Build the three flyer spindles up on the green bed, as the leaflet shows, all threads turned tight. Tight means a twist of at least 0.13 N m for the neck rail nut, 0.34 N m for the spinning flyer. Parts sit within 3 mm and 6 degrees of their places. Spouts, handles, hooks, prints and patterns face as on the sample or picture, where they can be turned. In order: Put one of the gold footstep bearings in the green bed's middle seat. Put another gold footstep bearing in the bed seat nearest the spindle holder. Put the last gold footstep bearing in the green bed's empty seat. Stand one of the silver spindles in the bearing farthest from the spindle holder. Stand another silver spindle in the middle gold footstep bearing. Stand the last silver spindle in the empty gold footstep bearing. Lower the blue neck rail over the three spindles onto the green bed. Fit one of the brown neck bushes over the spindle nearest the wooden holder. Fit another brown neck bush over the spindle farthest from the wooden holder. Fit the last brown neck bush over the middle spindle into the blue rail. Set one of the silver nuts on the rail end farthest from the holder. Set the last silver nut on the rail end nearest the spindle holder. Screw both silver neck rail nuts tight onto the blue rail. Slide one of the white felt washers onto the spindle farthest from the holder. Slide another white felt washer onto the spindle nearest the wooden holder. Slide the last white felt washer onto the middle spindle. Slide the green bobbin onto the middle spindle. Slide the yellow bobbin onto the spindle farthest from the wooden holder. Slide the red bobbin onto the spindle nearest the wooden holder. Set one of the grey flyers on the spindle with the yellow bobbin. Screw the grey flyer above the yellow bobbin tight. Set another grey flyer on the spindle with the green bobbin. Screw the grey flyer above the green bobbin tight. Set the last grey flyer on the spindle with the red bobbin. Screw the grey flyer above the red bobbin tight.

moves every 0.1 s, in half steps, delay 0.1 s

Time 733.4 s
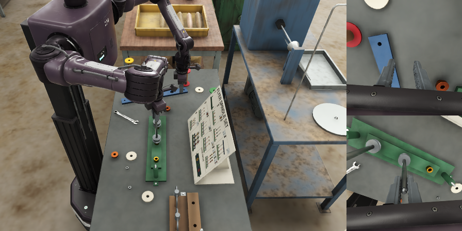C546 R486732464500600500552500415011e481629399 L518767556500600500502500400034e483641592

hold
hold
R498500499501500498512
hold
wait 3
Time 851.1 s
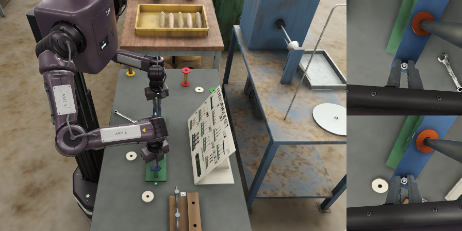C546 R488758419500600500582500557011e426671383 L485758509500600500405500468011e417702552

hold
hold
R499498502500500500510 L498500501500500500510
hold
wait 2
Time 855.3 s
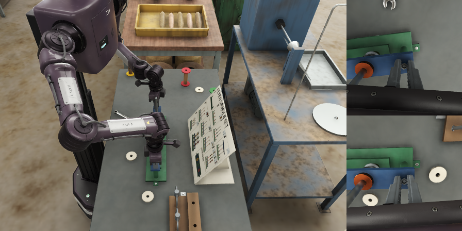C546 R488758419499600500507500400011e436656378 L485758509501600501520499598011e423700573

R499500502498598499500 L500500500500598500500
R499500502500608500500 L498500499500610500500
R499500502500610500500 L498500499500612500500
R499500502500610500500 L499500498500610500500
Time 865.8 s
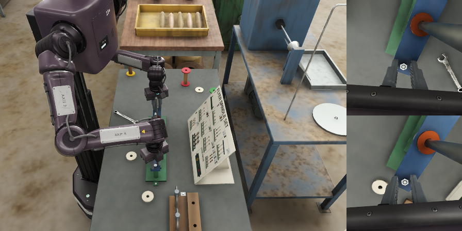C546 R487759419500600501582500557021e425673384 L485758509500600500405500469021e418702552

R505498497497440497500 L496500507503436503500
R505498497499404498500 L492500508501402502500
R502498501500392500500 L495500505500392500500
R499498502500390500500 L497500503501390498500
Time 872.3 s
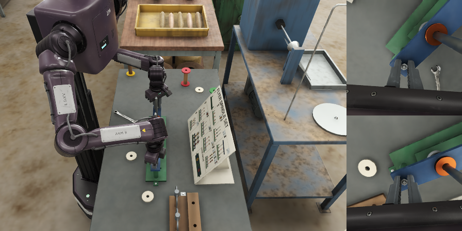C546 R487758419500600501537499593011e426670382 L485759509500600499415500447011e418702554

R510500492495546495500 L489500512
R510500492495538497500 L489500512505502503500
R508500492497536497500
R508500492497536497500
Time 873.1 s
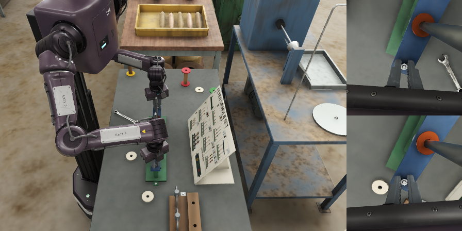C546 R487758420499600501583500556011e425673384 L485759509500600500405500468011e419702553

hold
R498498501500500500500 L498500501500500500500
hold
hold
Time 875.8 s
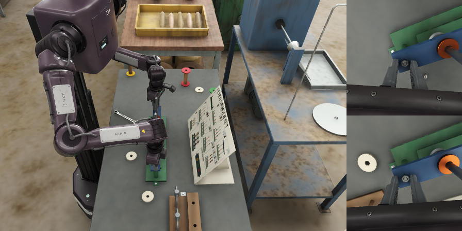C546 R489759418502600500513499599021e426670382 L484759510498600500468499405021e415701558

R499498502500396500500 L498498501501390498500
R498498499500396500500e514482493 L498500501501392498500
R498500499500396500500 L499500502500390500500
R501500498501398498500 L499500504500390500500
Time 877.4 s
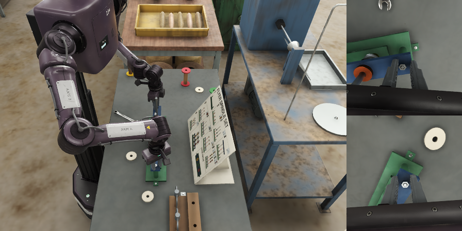C546 R489759418498600502417499445021e433662379 L484759510502600500519499598021e422699575

R499498502500500500479 L499500502500502500479
hold
hold
hold
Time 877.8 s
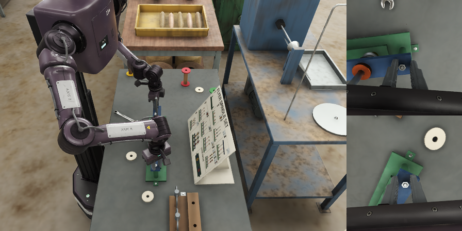C546 R489759418498600502417499445021e433662379 L484759510502600500519499598021e422699575

hold
hold
R499498504
R499498504499530498500e499496498 L500500508501528498500
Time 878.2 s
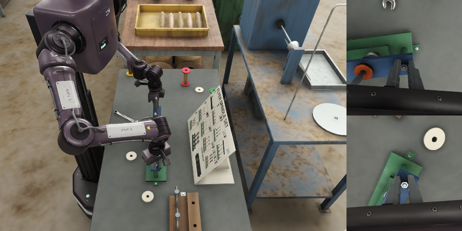C546 R489759418498600502417499445013e433662379 L484759509502600500519500598012e422699574

R501498504498570499500 L500500508501568498500
R501498504500592500500 L500500506502592501500
R504498507501600498500 L498500506502598501500
R507498506501600498500 L497500503500600500500
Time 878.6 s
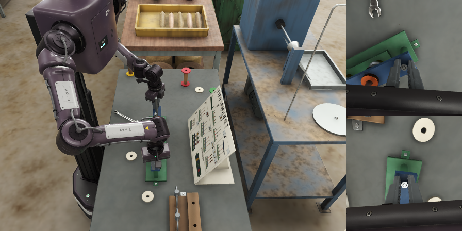C546 R488759417499600502400499493013e430663379 L484759510502600499565500576012e417698572

R509498506501600498500 L497500503500600500500
R513498507501586498500 L496500501500600500500
R515498506499566496500 L494500500502600501500
R517498505499554496500 L492500500502600501500
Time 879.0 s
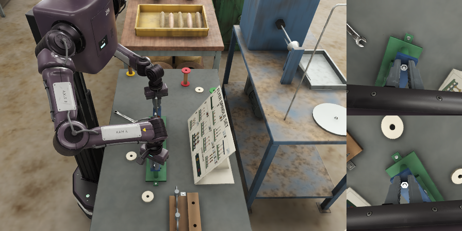C546 R487759418499600502417498556013e428665380 L485759510501600497599499512013e415699569

R519498505500552494500 L490500499500598500500
R520498503500542494500 L489500501499580502500
R520498501500528492500 L487500501499554502500
R522498502500522492500 L487500501501540502500
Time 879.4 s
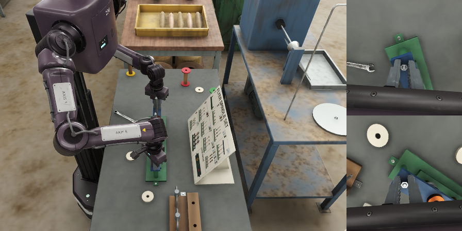C546 R486759418498600502437497578013e428667380 L486759510501600497589498455013e414699566

R522498502500520492500 L485500502501536502500
R523498500500520492500 L485500502501534504500
R523498500500518492500 L485500502501534504500
R523498500498518491500 L485500502501530504500
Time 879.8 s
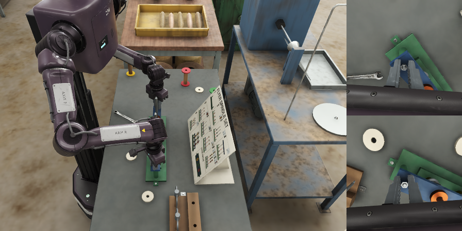C546 R486759418498600502449497586013e427667381 L486759510501600498572498430013e415699565

R523498500498520491500 L484500504501524504500
R523498498498520493500 L484500504501520504500e487498493
R523498498498520493500 L484500504501518504500e489498493
R519498497498518493500 L484500504501518504500e490498489
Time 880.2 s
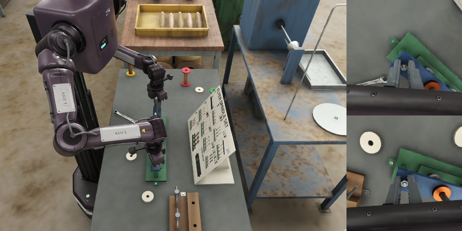C546 R486759419499600502460497592011e427668381 L486759510501600498559498419013e415700565

R520498495498520491500 L482500504501520504500
R520498495498530493500 L482500504501530504500
R520498495498542493500 L482500506503542505500
R520498495498538493500e502500501 L482500506503540505500
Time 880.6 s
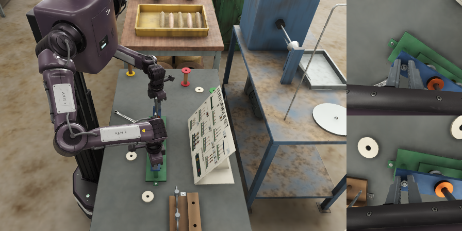C546 R486759419499600502477498597011e426669381 L486759510501600497543497410013e415700564

R520498493496528493500 L482500506502528507500
R520498493496522493500 L482500506502520507500
R520498493496520491500 L481500508502520507500
R521498491498518491500 L481500508503520505500
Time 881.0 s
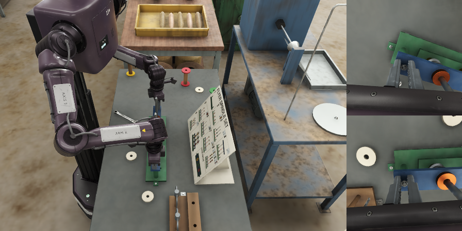C546 R486759419499600502496498600011e426669381 L486759509501600497524497403013e415700562

R521498491498518493500 L481500508503518505500
R519498490496530493500 L481500508504528507500
R519498490496542493500 L481500508504542507500
R519498490496550493500 L481500510505550505500
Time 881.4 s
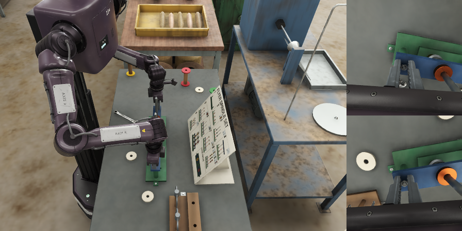C546 R486759419499600502510498600011e426670382 L486759509501600498510498400013e416700562

R520498489496552493500 L481500510505552505500
R520498489494542492500 L481500510505544505500
R520498487494528492500 L482500512504530507500
R520498487496522493500 L482500512504522507500
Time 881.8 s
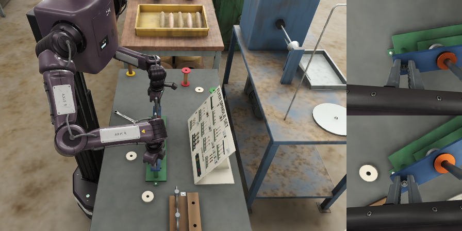C546 R487759420499600501543499590011e425671383 L486759509501600498473498404013e416701559

R518498486496520493500 L482500512505518505500
R518498486494520492500 L484500512505518505500
R518498486494520492500 L484500512505518505500
R518498486496520493500 L484500512507516506500
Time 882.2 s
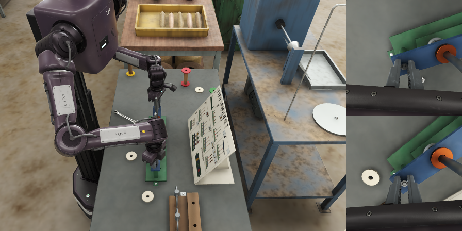C546 R487759420499600501552499585011e425672383 L486759509500600498461498408012e416701559

R518498486496520493500 L484500512507516506500
R518498486496520493500 L489500512505516503500
R518498486493520494500 L489500512503518503500
R516498486493520494500 L489500512503518505500
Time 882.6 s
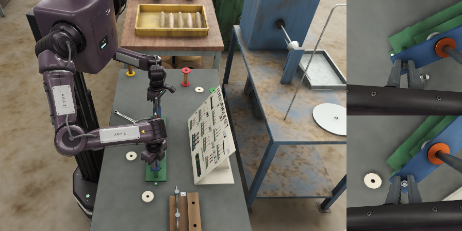C546 R487759420499600501563499577011e425673384 L485759509500600499449499414011e417701557

R516498486496520493500 L489500512505518505500
R517498484496522493500 L489500512505516503500
R517498484495522495500 L489500512505516503500
R517498484493522494500 L489500512505518503500
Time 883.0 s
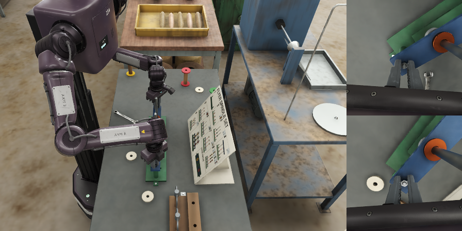C546 R487759420499600501572500569011e425673384 L485759509499600499438499422011e417701556

R499498502500498500500 L499500502500498500500
hold
hold
R499498502
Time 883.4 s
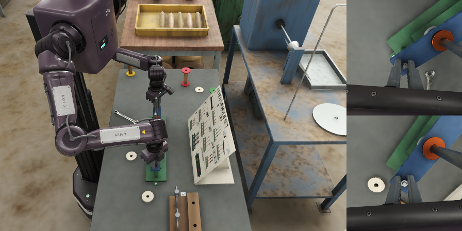C546 R487759420499600501572500569011e425673384 L485759509500600499437499422011e417701556

hold
L499500502500498500510
hold
hold
hold
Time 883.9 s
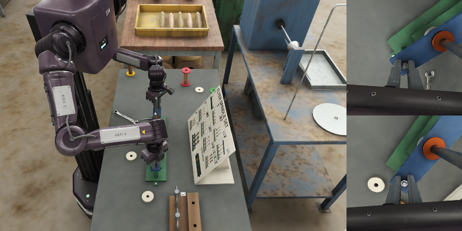C546 R487759420499600501572500569011e425673384 L485759509499600499438499422011e417701556

hold
hold
L498498501498494499500
L498498501498462499500
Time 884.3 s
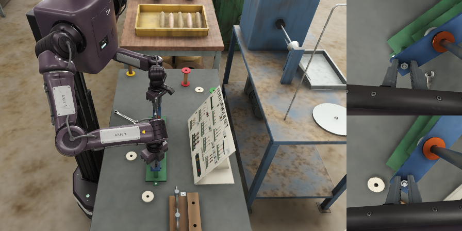C546 R487759420499600501572500569011e425673384 L485759509499600499438499421021e417701556

L499500502500428500500
L499500502500412500500
L498498501500408500500
L498498501500408500500
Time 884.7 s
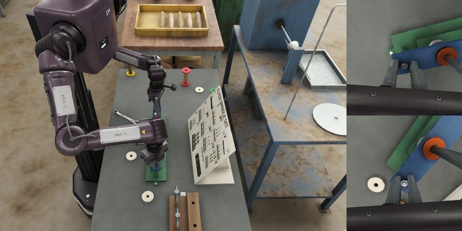C546 R487759420499600501572500569011e425673384 L485759509500600499487499401021e416700561

L499498502500414500500
L499500502500448500500
hold
hold
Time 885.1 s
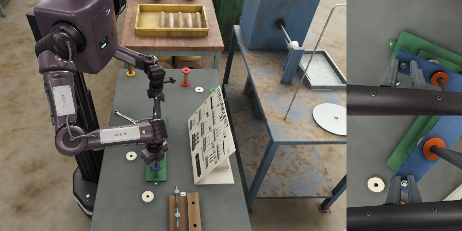C546 R487759420499600501572500569011e425673384 L485759509500600499537499407021e416700564

L498498501500500500479
hold
hold
hold
hold
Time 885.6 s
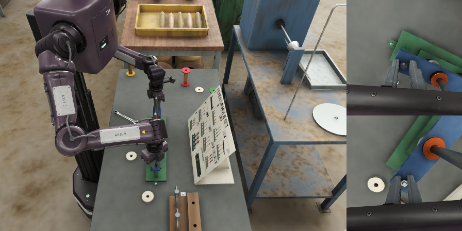C546 R487759420499600501572500569011e425673384 L485759509500600499537499407012e416700564

hold
L500500500499504498500
L500500500498522499500
L500500500498542499500
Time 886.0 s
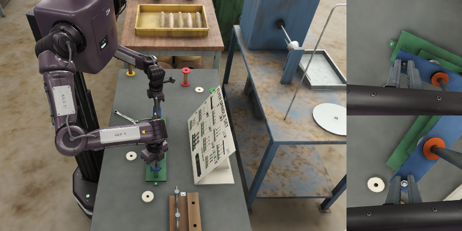C546 R487759420499600501572500569011e425673384 L485759509500600499530499405011e416700563

L500500500500550500500
L500500500500552500500
L500500500498552499500
R499498502500500500500 L499500502500496500500
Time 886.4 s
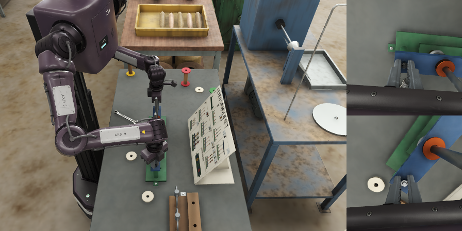C546 R487759420499600501572500569011e425673384 L485759509500600499494499400011e416701560

hold
hold
hold
hold
R498498501500514500500 L498500501500512500500
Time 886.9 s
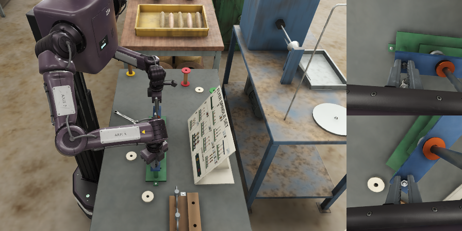C546 R487759420499600501572500569011e425673384 L485759509500600500504500400011e416701561

R499498502500528500500 L498500501500526500500
R498498501500536500500 L498500501498534499500
R498498501498534499500 L499500502498534499500
R498498501498522499500 L499500502500522500500
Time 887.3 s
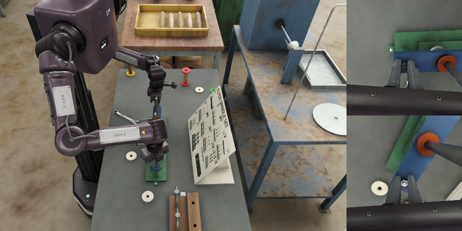C546 R487759420499600501585500553011e424674385 L485759509500600499485499401011e416701559

R498498501500510500500
hold
hold
R498498501500502500500 L498500501500500500500
R499498502500500500512 L498500501500498500512
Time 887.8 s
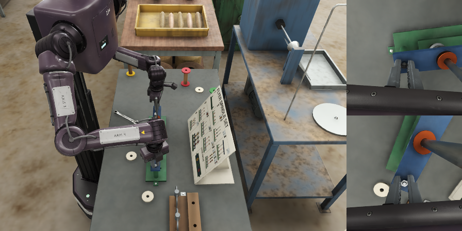C546 R487759420499600501586500551012e424674385 L485759509499600500482499402011e416701559

hold
hold
hold
hold
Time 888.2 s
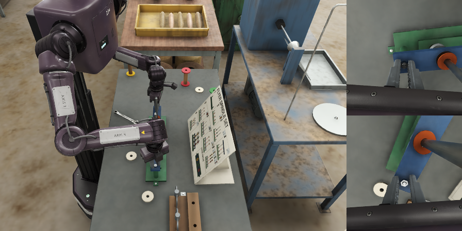C546 R487759420499600502586500551024e424674385 L485759509499600500483500401020e416701559

L499498502
R498496501 L499496502
R498486501 L499484502
R499472502e509484490 L501472504498498499540
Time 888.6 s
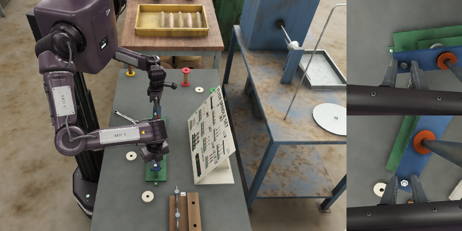C546 R487758420499600502586500551024e424674384 L485758509499600500483500402023e415701558

R501460496498496499500e513470483 L509468513498500499540
R499456487498490499500e512464478 L522474526500500500540
R498468477500480500500e504462476 L541494548502500501540
R495484464500472500500e496462476 L559516567502502501540
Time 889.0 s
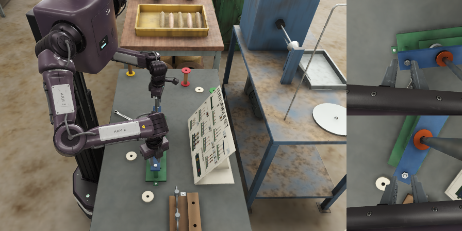C546 R487750418500600501583500555024e426667380 L489752513499600499483499401026e413700549

R486504451500468500500e481470478 L569526576501502498532
R475522444500464500500e470478482 L571528578499502498500
R470538442500464500500 L572528581
R473548445500464500500 L572526579501502498500
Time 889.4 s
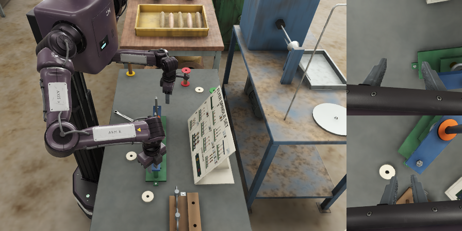C546 R484753407499600501567500575024e420661376 L504758529499600499482499402063e423703546

R480554451500466500500 L574526579502502499500
R488552460500470500500 L574528581
R491538471500476500500 L574528581500502500500
R494522484500484500500 L572526581
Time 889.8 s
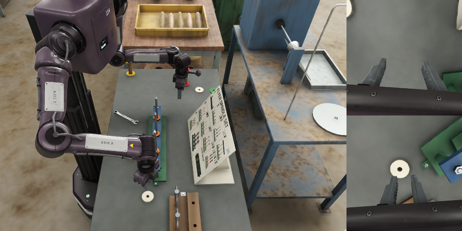C546 R480763397499600501549500587024e417661375 L519764544499600500481500402065e435705549

R496510493 L572526581501502498500
L571526578
L567524575501502498500
L561522568
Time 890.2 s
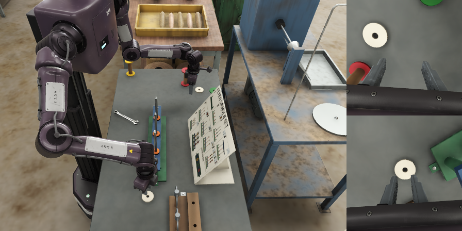C546 R479767395499600501543500590024e417662376 L537771563499600500479499402065e456702563

R499498502 L545516551501502498500e555472550
L527508532e540476537
L511502515e522486520
hold
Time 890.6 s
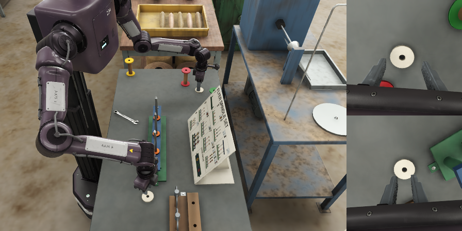C546 R480767395499600501543500590024e417662376 L546774573500600500478500403065e465697571

hold
hold
hold
hold
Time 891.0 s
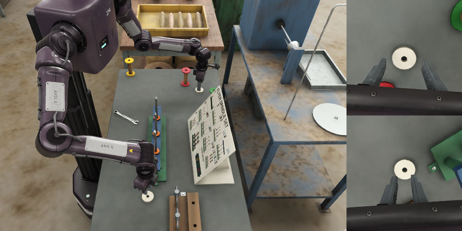C546 R480767395499600501543500590024e417662376 L546774573500600500478500403065e465697571

L499498498
hold
hold
hold
L498510501
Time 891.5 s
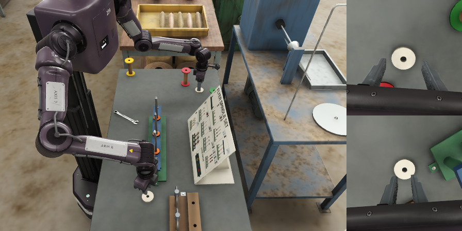C546 R480767395499600501543500590024e417662376 L546774572500600500478500403065e464697571

L498522501
L497528503
L497528503
L498526501
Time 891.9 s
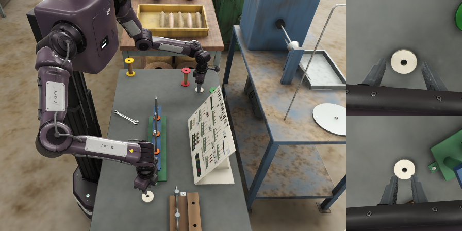C546 R480767395499600501543500590024e417662376 L546780573500600500478500403065e465696573

L498518501
L498508501
hold
hold
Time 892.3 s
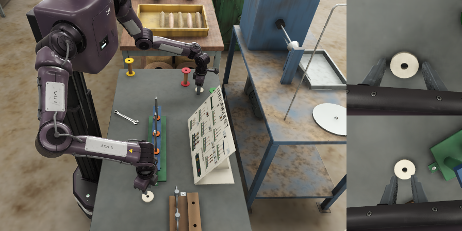C546 R479767395499600501543500590024e417662376 L546782573500600500478500403065e466696573

hold
L498502499
L498500499500500500497
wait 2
L498500499500500500497
hold
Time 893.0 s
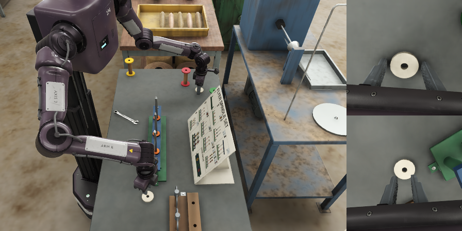C546 R480767395499600501543500590024e417662376 L546782573500600500478500403059e466696573

L498500499500500500497
hold
L498500499500500500497
hold
